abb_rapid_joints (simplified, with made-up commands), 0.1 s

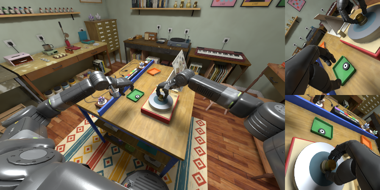R joints 85 12 -88 71 84 -52 2, 543 68 133, 0 0 -100, 55 84 0, 29, tips 14 26 125, 24 70 125, 6 69 126, -10 43 56, -22 42 51. L joints 35 65 -30 118 56 -56 9, 477 291 163, 31 5 -95, -83 50 -25, 44, tips 15 -17 124, 23 -77 125, 6 -76 125, -10 -40 66, -21 -39 60. Torso joints 329. Base. Camera 58 30 578, 69 25 -68, 34 -94 0
T_ROB_R: MoveAbsJ [85.5,12.5,-88.3,70.6,84.2,-52.3,1.9], v10, fine, tool0;
T_ROB_R: g_MoveTo 28.9;
T_ROB_R: Set_thumb [13.9,25.6,124.9];
T_ROB_R: Set_index [23.7,69.7,125.3];
T_ROB_R: Set_middle [6.2,69.1,126.1];
T_ROB_R: Set_ring [-10.1,42.6,55.6];
T_ROB_R: Set_little [-21.9,41.6,51.1];
T_ROB_L: MoveAbsJ [35.3,65.0,-30.4,117.5,56.0,-56.3,8.9], v10, fine, tool0;
T_ROB_L: g_MoveTo 44.0;
T_ROB_L: Set_thumb [15.4,-17.3,124.1];
T_ROB_L: Set_index [23.5,-76.5,125.2];
T_ROB_L: Set_middle [5.8,-76.2,125.3];
T_ROB_L: Set_ring [-10.0,-40.1,66.2];
T_ROB_L: Set_little [-21.4,-39.1,59.6];
Set_torso [328.7];
Set_base [0.0,0.0,0.0];

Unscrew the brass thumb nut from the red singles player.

T_ROB_R: MoveAbsJ [88.3,11.9,-93.0,77.5,67.0,-55.3,38.1], v300, fine, tool0;
T_ROB_R: g_MoveTo 31.1;
T_ROB_R: Set_thumb [14.0,24.2,124.8];
T_ROB_R: Set_index [23.7,68.7,125.3];
T_ROB_R: Set_middle [6.2,70.9,126.1];
T_ROB_R: Set_ring [-10.1,42.6,58.6];
T_ROB_R: Set_little [-21.3,41.2,51.5];
T_ROB_L: MoveAbsJ [35.3,65.0,-30.3,117.5,56.1,-56.3,8.9], v10, fine, tool0;
T_ROB_L: g_MoveTo 44.4;
T_ROB_L: Set_thumb [15.4,-16.5,124.3];
T_ROB_L: Set_index [23.6,-76.2,125.3];
T_ROB_L: Set_middle [5.8,-76.4,125.4];
T_ROB_L: Set_ring [-10.0,-40.1,66.3];
T_ROB_L: Set_little [-21.1,-38.8,59.8];
